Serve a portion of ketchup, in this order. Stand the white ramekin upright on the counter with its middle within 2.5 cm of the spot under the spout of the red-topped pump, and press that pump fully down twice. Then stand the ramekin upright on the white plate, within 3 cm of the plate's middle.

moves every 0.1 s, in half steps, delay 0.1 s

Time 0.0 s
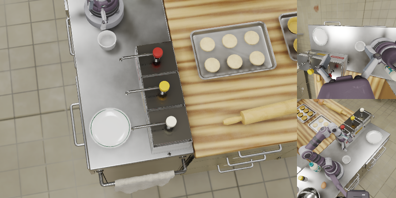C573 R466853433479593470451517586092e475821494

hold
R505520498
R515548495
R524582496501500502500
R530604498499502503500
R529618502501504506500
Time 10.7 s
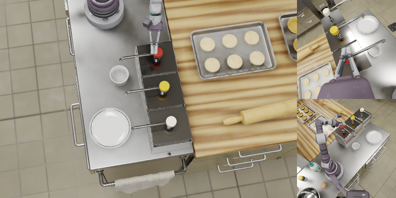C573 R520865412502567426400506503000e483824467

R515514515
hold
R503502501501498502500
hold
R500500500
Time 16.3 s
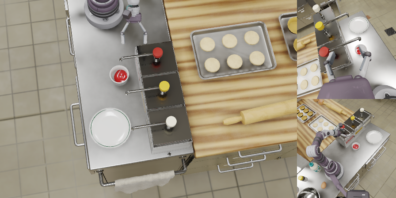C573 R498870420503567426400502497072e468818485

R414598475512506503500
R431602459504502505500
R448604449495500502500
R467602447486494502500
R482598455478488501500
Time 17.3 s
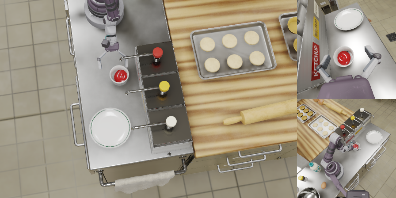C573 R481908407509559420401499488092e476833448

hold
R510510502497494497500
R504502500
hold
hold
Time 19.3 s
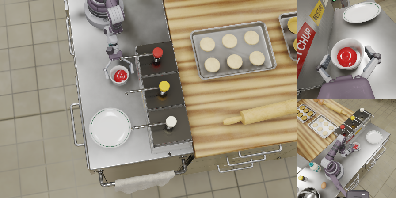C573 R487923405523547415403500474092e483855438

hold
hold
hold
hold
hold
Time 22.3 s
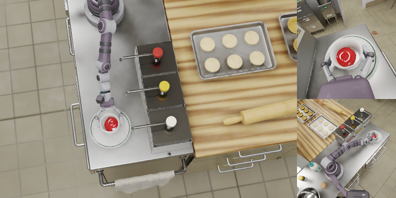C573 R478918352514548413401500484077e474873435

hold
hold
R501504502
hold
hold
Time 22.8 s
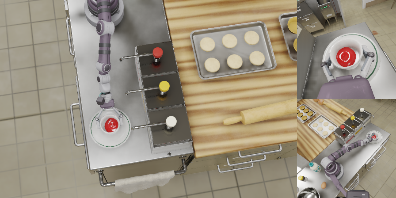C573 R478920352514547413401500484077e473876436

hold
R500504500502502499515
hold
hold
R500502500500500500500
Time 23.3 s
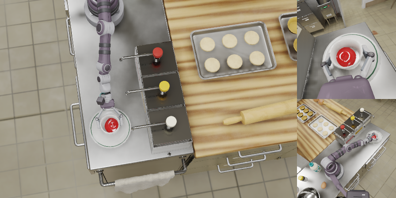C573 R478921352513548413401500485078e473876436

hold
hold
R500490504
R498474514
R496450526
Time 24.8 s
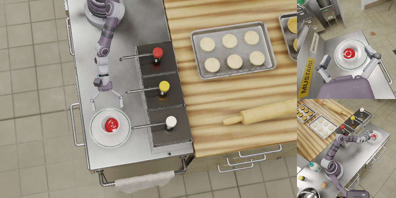C573 R477900363513548413401500485092e483850440

hold
hold
hold
hold
hold
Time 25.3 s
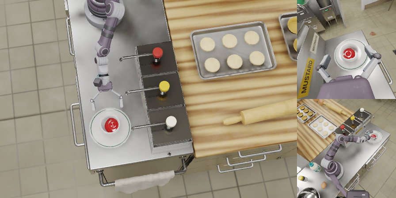C573 R477900363513548413401500485092e483850440

hold
hold
hold
hold
hold
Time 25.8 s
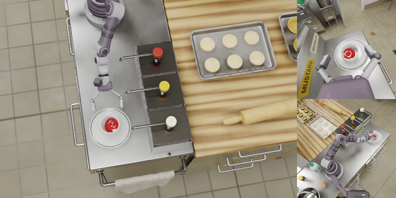C573 R477900363513548413401500485092e483850440

hold
hold
hold
hold
hold
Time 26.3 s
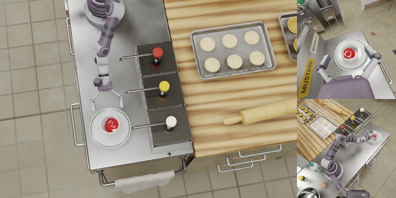C573 R477900363513548413401500485092e483850440

done
